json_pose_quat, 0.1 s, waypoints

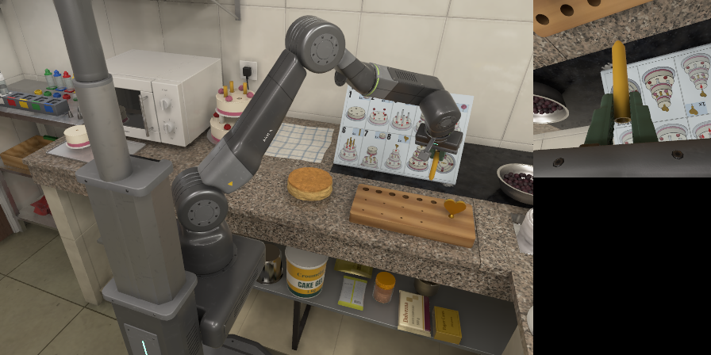R 527 -530 178, 56 -14 -82, 24 97 0, 15. Base. Camera -577 -417 743, 78 30 -54, 35 -94 -1
{"arm": {"position": [0.527, -0.530, 0.178], "rotation": [0.300, 0.117, 0.946, -0.037], "gripper": 0.015}, "base": [0.000, 0.000, 0.000]}

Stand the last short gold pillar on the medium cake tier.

{"arm": {"position": [0.540, -0.496, 0.183], "rotation": [0.299, 0.121, 0.946, -0.036], "gripper": 0.012}, "base": [0.001, 0.000, 0.001]}
